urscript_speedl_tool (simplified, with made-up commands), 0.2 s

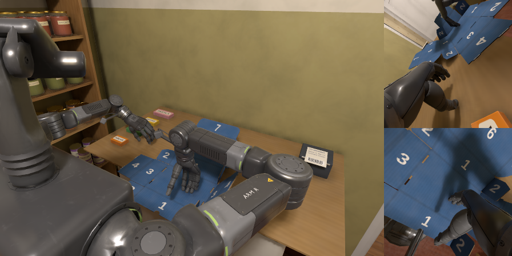R -46 559 556, -29 84 -47, 44 55 71, 96, tips 15 -12 123, 20 102 125, 3 101 126, -13 106 122, -28 103 103. L -230 577 903, 30 95 6, -81 22 54, 62, tips 15 -8 124, 21 -85 126, 4 -86 125, -12 -86 122, -27 -88 109. Base. Camera 1469, 0 49 87, 100 -1 0

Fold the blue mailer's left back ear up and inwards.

right: speedl(in_tool([-0.001, 0.000, 0.002, 0.01, 0.01, 0.00]), a=5)
right: rq_move(0)
right: set_thumb([0.000, 0.000, 0.000])
right: set_index([0.000, 0.000, 0.000])
right: set_middle([0.000, 0.000, 0.000])
right: set_ring([0.000, 0.000, 0.000])
right: set_little([0.000, 0.000, 0.000])
left: speedl(in_tool([0.002, 0.000, -0.001, 0.00, 0.00, 0.00]), a=5)
left: rq_move(91)
left: set_thumb([0.000, 0.000, 0.000])
left: set_index([0.000, 0.000, 0.000])
left: set_middle([0.000, 0.000, 0.000])
left: set_ring([0.000, 0.000, 0.000])
left: set_little([0.000, 0.000, 0.000])
set_base([0.000, 0.000, 0.00])
